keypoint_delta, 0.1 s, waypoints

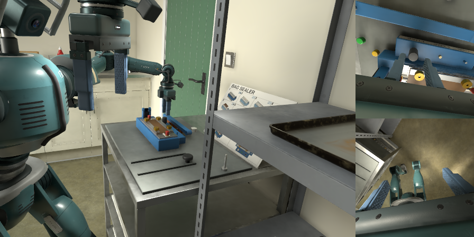R -117 98 408, 0 100 0, -21 0 -98, 110. L -40 365 1206, -1 100 0, 42 1 -91, 39. Base. Camera 481, 2 31 95, 100 -5 0

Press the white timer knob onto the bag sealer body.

R500499500 L536508500503499491496499508 B500500500
